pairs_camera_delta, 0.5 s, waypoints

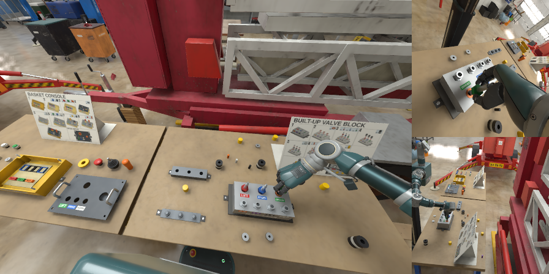R 324 217 573, -1 65 76, -93 28 -24, 23, tips 16 27 124, 24 65 125, 6 65 125, -10 43 56, -22 42 51. Base. Camera 699, 0 -65 -76

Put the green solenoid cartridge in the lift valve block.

position x=+0 y=+2 z=+2 rotation rx=+0.0 ry=+0.1 rz=+0.0 grip=-14 thumb thumb_x=+2 thumb_y=+19 thumb_z=-6 index index_x=-2 index_y=-10 index_z=-2 middle middle_x=+0 middle_y=-8 middle_z=-3 ring ring_x=+0 ring_y=+0 ring_z=+0 little little_x=+1 little_y=-1 little_z=+1 | base forward=+0 left=+0 turn_left=+0.0
